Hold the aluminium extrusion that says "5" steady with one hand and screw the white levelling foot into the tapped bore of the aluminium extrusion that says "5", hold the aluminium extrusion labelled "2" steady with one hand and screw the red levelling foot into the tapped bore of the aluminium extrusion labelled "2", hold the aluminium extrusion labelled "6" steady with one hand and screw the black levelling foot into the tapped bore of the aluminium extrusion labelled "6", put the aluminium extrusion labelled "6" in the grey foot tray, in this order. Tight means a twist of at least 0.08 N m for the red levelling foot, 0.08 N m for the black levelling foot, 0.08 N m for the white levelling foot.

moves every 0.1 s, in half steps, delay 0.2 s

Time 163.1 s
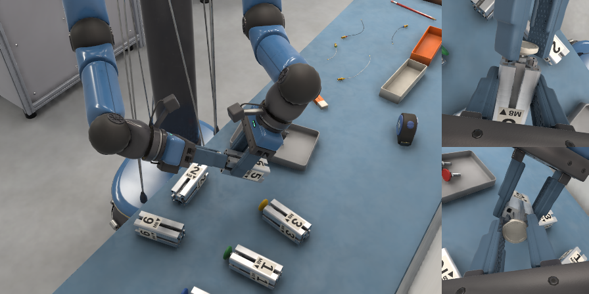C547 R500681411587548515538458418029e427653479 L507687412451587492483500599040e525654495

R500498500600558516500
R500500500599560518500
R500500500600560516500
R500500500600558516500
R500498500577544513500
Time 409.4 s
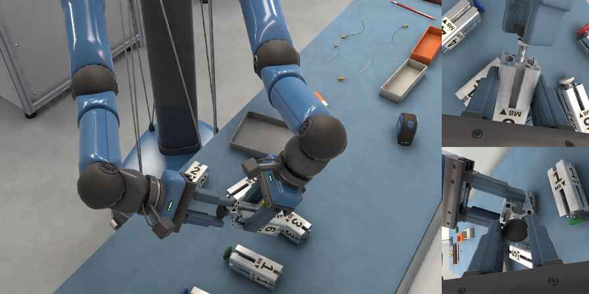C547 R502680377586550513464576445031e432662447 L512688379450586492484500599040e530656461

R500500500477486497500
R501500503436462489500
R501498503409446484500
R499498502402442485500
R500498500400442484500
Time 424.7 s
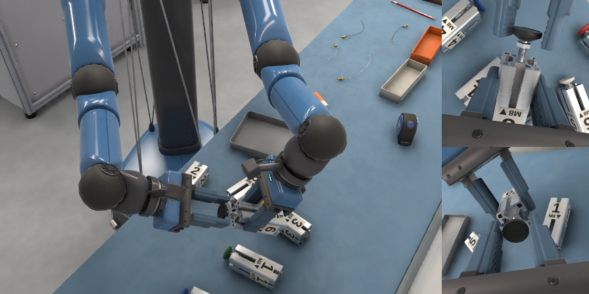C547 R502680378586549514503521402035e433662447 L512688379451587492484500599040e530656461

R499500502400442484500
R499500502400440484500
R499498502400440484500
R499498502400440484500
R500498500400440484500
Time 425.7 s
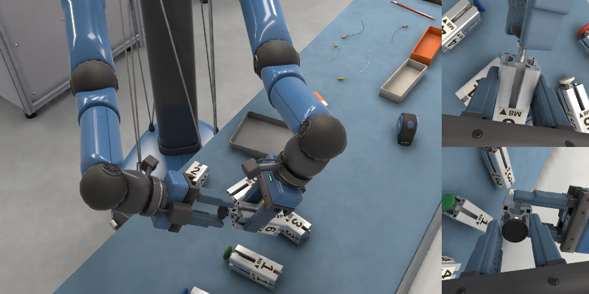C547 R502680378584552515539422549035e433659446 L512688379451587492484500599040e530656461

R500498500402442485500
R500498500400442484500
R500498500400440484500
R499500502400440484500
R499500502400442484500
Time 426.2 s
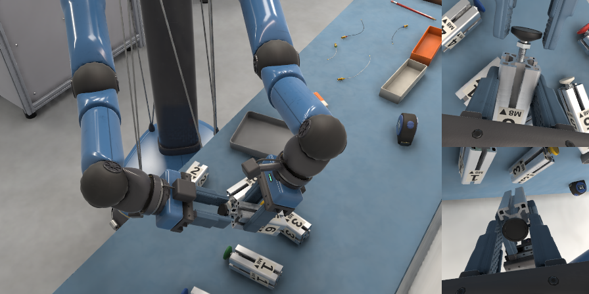C547 R502680377584552513485499599035e433661446 L512688379451587492484500599040e530656461

R500500500400442484500
R500496500400440484500
R501498503400440484500
R502498501400442484500
R500498500423456487500
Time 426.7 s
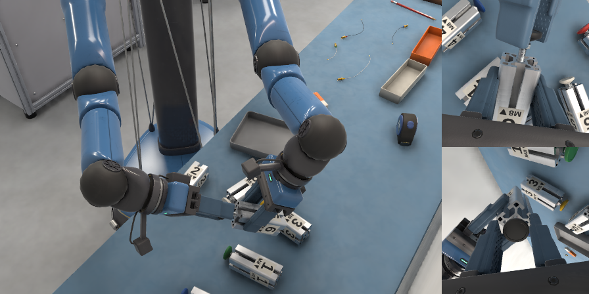C547 R502680377585551512448577537035e433663447 L512688379451587492484500599040e530656461

R499498502464478495500
hold
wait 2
R500500500500500500492
hold
hold
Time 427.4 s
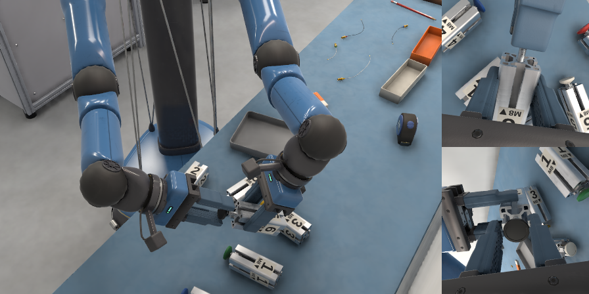C547 R503680378585551512451586486035e433663447 L512688379451587492484500599040e530656461

R499498502
hold
hold
R499498502523514503500
R499498502563538508500
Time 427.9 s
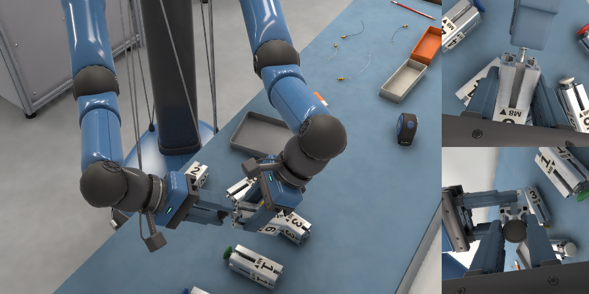C547 R503680377585551512451586486029e433663447 L512688379450587492484500599040e530656461

R499498502590554513500
R499498502598558515500
R501498503600558516500
R501498503600558516500
R501498503600558516500
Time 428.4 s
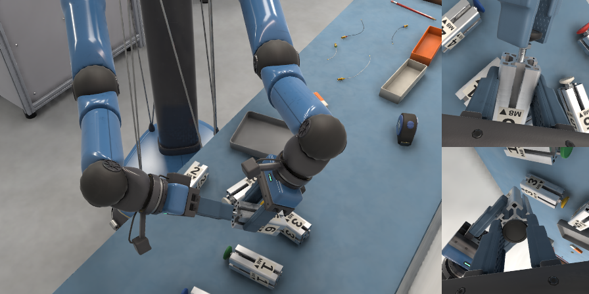C547 R502680377585552512453563562029e433663447 L512688379451587493484500599040e530656461

R500498500600558516500
R500498500600560516500
R499498502600560516500
R501496503600558516500
R501496503600558516500
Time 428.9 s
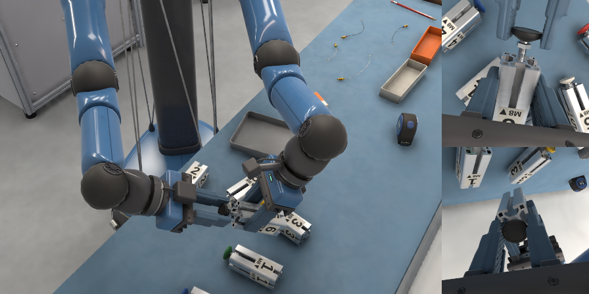C547 R503680378584552515500473596029e433659446 L512688379450586492484500599040e530656461

R502496501600560516500
R502498501600560516500
R500498500600558516500
R499498502600558516500
R499498502600558516500
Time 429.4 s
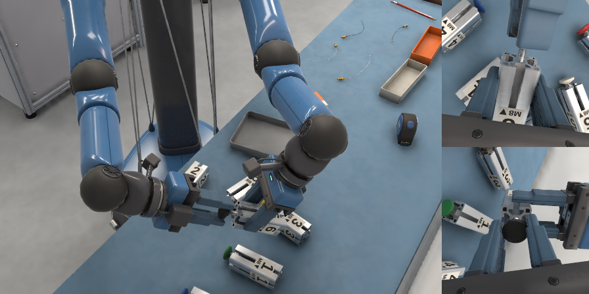C547 R503680378585550516547414521029e433658446 L512687379450586492484500599040e530656461

R500498500600558516500
R500498500599558518500
R502498501599560518500
R502498501600560516500
R500496500600558516500
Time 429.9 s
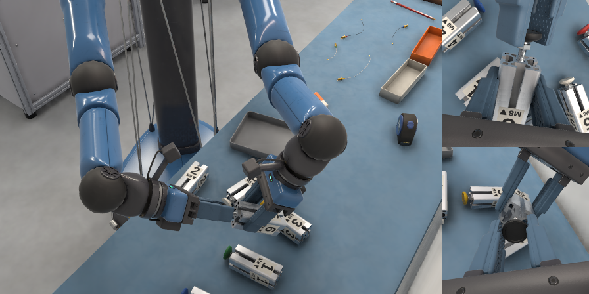C547 R503680378586549515541452422029e433659446 L512688379450586492484499599040e530656461

R500496500600558516500
R500498500600560516500
R500498500600560516500
R500498500600558516500
R500498500577546513500
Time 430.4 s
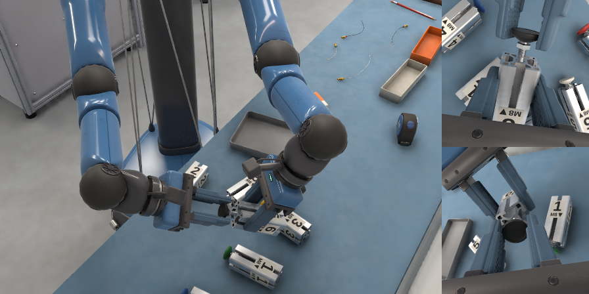C547 R503680378586549513494535407029e433663447 L512687379450586492484500599040e530656461

R499498502536522505500
hold
hold
R500498500500500500500
hold
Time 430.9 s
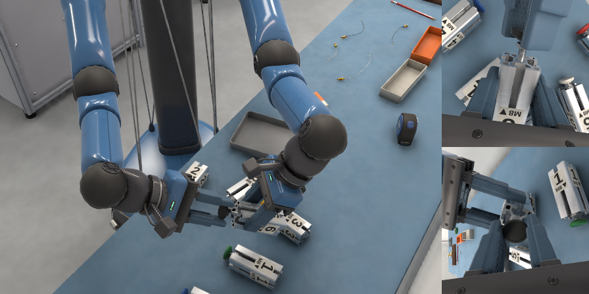C547 R503680377586549512464575445029e433664447 L512687379450586492484500599040e530656461

hold
R499498502500500500506
hold
hold
hold
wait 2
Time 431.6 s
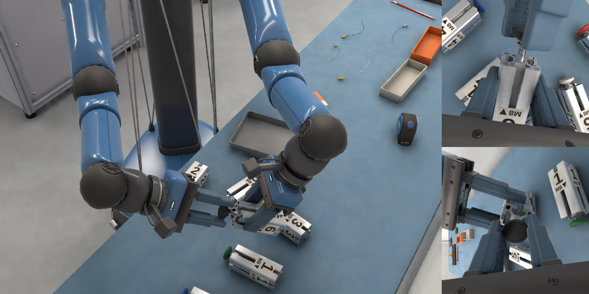C547 R503680377586549512464576445035e433663447 L512688379450586492484499599040e530656461

R501498503477486497500
R501498503436462489500
R500498500409446484500
R500500500402442485500
R499498502400442484500
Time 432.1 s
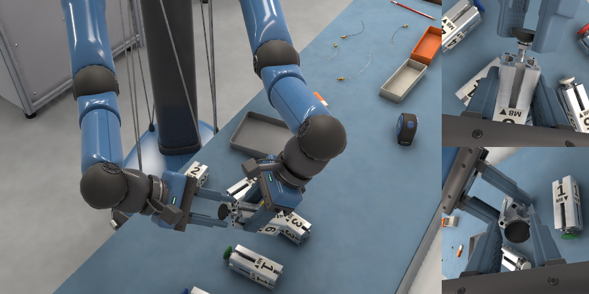C547 R503680378586549513481555419035e433663447 L512688379451587492484500599040e530656461

R499498502400440484500
R499498502400440484500
R501500503400440484500
R501500503400440484500
R499498502400440484500
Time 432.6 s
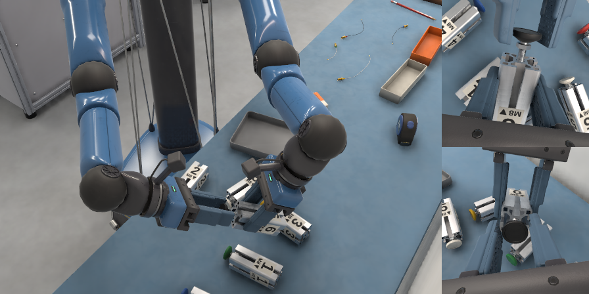C547 R503680378586549515531473409035e433660446 L512688379451587492484500599040e530656461

R499500502400440484500
R499500502401440482500
R499500502401440482500
R499500502402442485500
R499500502400442484500
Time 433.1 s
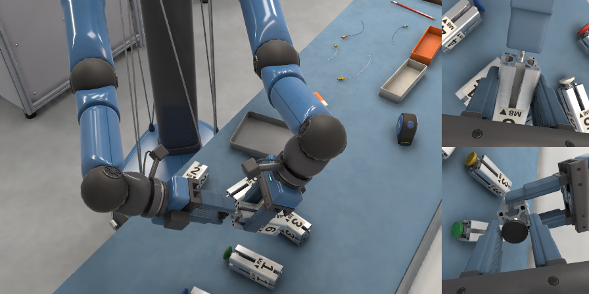C547 R503680378585551516550414507035e433657445 L512688379451587492484500599040e530656461

R500498500400440484500
R498500499400440484500
R500498500400440484500
R500500500402442485500
R500498500400442484500
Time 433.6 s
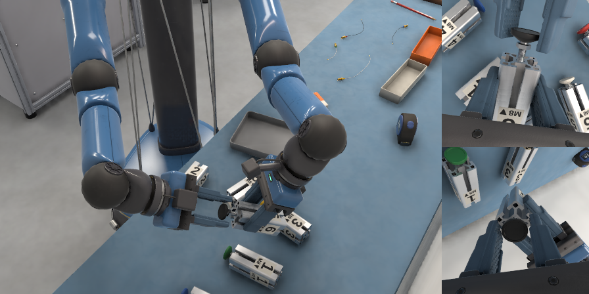C547 R503681378584553515508462592035e434658446 L512688379451587492484500599040e530656461

R500498500401440482500
R500500500401440482500
R500498500400442484500
R499500502400442484500
R501498503400440484500
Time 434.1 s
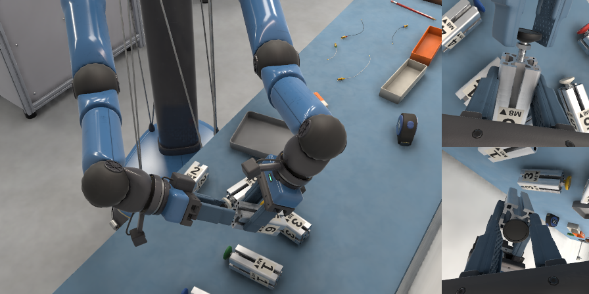C547 R503681377584552512457552573035e433662447 L512688379451587492484500599040e530656461

R500498500400440484500
R500498500423454487500
R499498502465480493500
R499500502492496498500
hold
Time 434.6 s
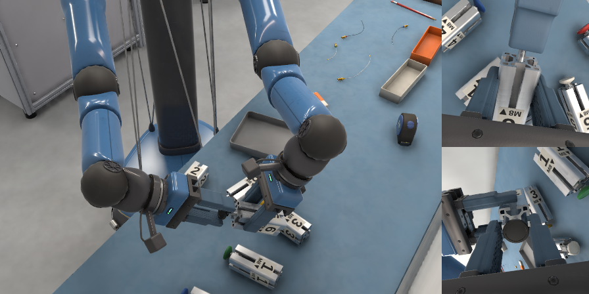C547 R503680377585551511451586488035e433663447 L512688379451587492484500599040e530656461

hold
R502498501500500500491
hold
hold
R499498502
hold
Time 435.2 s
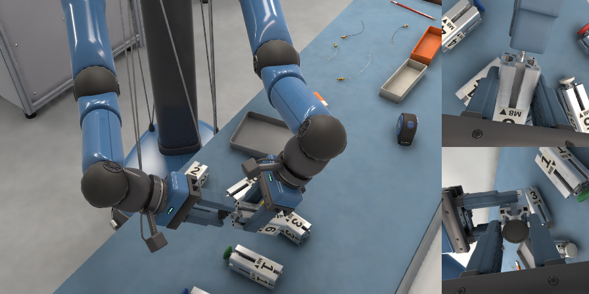C547 R503681377586551511451586486029e433664447 L512688379451587492484500599040e530656461

hold
R499498502523514503500
R499498502564536511500
R499498502591552516500
R499498502598558515500
R499500502600558516500
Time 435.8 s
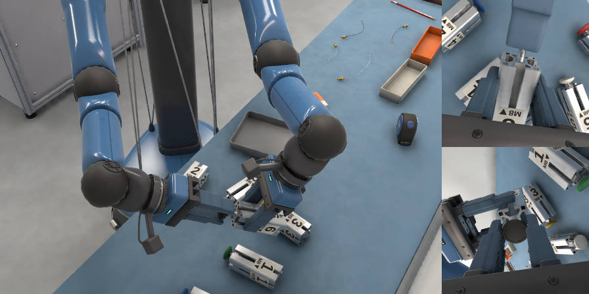C547 R503681378585551511449586503029e433663447 L512688379451587493484500599040e530656461

R499498502600558516500
R499498502599558518500
R499498502599558518500
R499498502600560516500
R499498502600560516500
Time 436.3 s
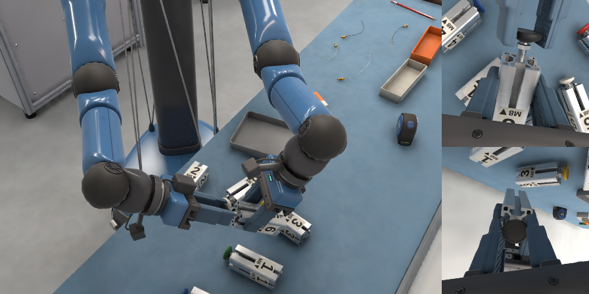C547 R503681378584552513467530590029e433660446 L512688379450586492484500599040e530656461

R499498502600558516500
R500496500599558518500
R502498501599558518500
R501498503598560515500
R499498502600560516500
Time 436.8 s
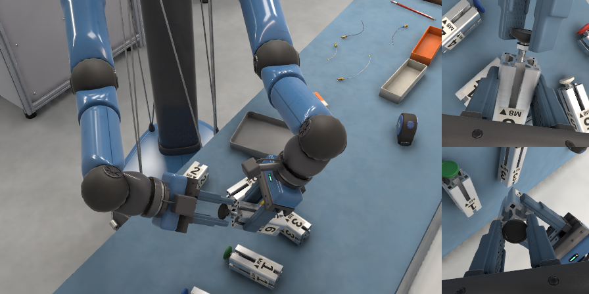C547 R503681378584551516527433569029e433657445 L512688379450586492484500599040e530656461

R500498500600558516500
R500496500599558518500
R500498500599558518500
R502498501600558516500
R500498500600560516500
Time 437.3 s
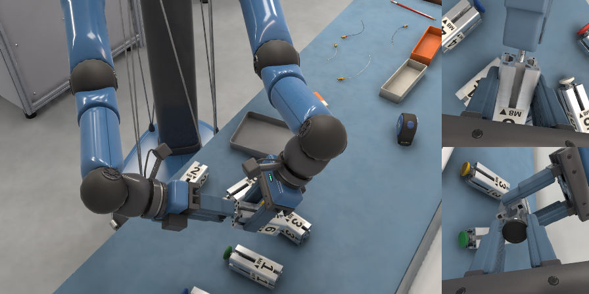C547 R503680378586549516551417477029e433658446 L512688379450586492484500599040e530656461

R500498500600558516500
R500498500600558516500
R500498500599558518500
R499498502599560518500
R500498500600560516500
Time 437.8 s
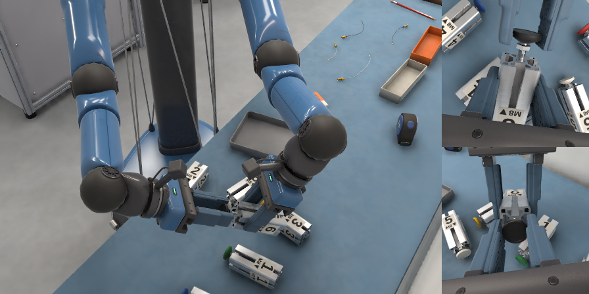C547 R503680378587548514522488403029e433661447 L512688379450587492484499599040e530656461

R500498500600558516500
R500498500577546513500
R500498500536522505500
hold
R499498502
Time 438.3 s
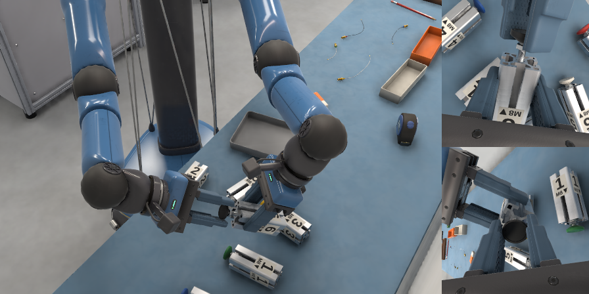C547 R503680377586550512466573441029e433663447 L512687379450586492484500599040e530656461

hold
hold
R500498500500500500506
hold
hold
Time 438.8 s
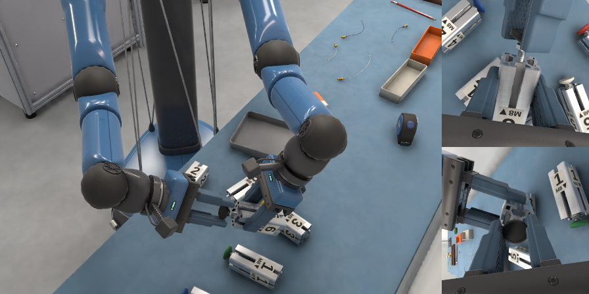C547 R503680378586549512465575444029e433664447 L512688379450586492484500599040e530656461

hold
R499498502
hold
R499500502477488497500
R499500502438464490500
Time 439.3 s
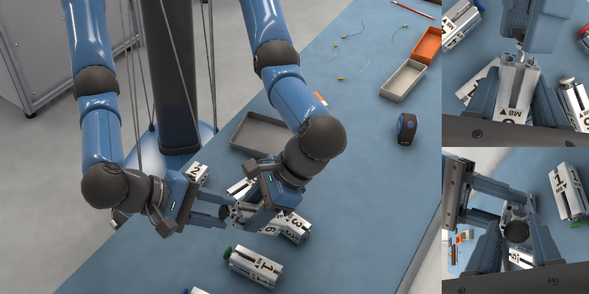C547 R503680377586549512465575444035e433663447 L512688379451587492484499599040e530656461

R501498503411446485500
R502496501400440484500
R499498502400442484500
R499498502400442484500
R499500502400440484500
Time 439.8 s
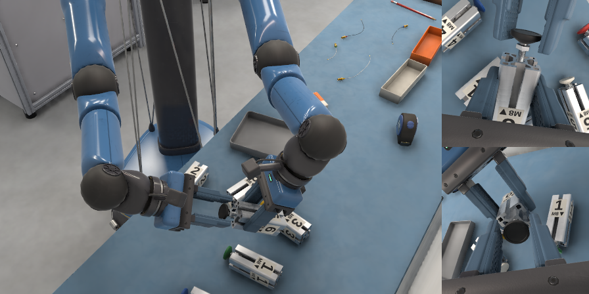C547 R503680378587548513492539408035e433662447 L512688379451587492484500599040e530656461

R499498502400440484500
R499500502400440484500
R499500502400440484500
R501498503400442484500
R499500502402442485500
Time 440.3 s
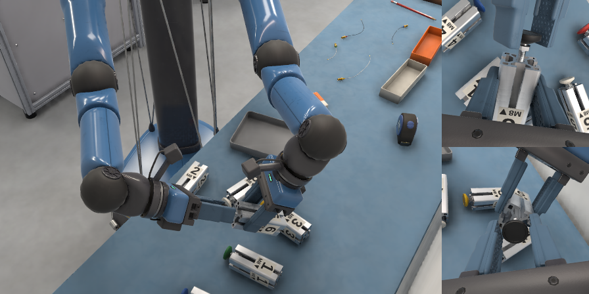C547 R503680378586549516546440435035e433659446 L512688379451587492484500599040e530656461

R499500502402440485500
R499498502400440484500
R499498502400440484500
R500500500400440484500
R500500500400442484500
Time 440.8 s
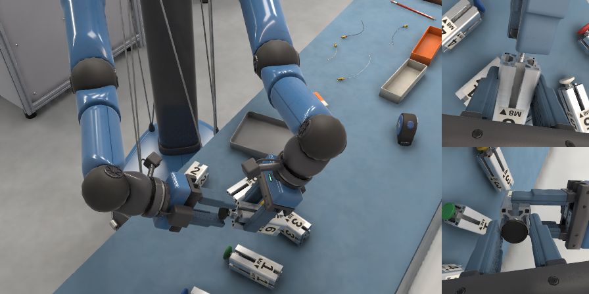C547 R503680378584551516546416528035e434657446 L512688379451587492484500599040e530656461

R500500500400442484500
R500500500402440485500
R500498500400440484500
R500498500401440482500
R500498500401442482500
